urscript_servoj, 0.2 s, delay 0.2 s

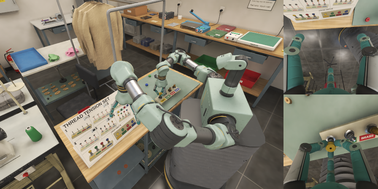R joints 96 53 -86 127 -121 116 25, 391 -233 891, 0 0 -100, -98 -19 0, 21, tips 0 -18 146, 17 9 146, -16 9 146. L joints 129 32 -103 78 -108 133 -98, 503 214 1125, 0 0 -100, -9 -100 0, 142, tips 0 82 147, 71 -41 147, -71 -41 147. Torso joints 251. Base. Camera 306 666 1664, 20 -73 -66, -97 -24 -3
servoj([1.6672, 0.9282, -1.4999, 2.2151, -2.1149, 2.0224, 0.4332]) # right
rq_move(217) # right
set_thumb([0.000, -0.018, 0.146]) # right
set_index([0.017, 0.009, 0.146]) # right
set_middle([-0.016, 0.009, 0.146]) # right
servoj([2.2551, 0.5653, -1.7975, 1.3644, -1.8926, 2.3184, -1.7120]) # left
rq_move(0) # left
set_thumb([0.000, 0.082, 0.147]) # left
set_index([0.071, -0.041, 0.147]) # left
set_middle([-0.071, -0.041, 0.147]) # left
set_torso([0.251])
set_base([0.000, 0.000, 0.0000])

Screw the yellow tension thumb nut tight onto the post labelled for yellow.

servoj([1.5615, 0.9153, -1.3608, 2.2121, -2.2054, 2.1573, 1.3365]) # right
rq_move(243) # right
set_thumb([0.000, -0.004, 0.139]) # right
set_index([-0.001, 0.000, 0.136]) # right
set_middle([0.001, -0.002, 0.136]) # right
servoj([2.2554, 0.5659, -1.7973, 1.3655, -1.8926, 2.3184, -1.7115]) # left
set_base([0.000, 0.000, -0.0002])
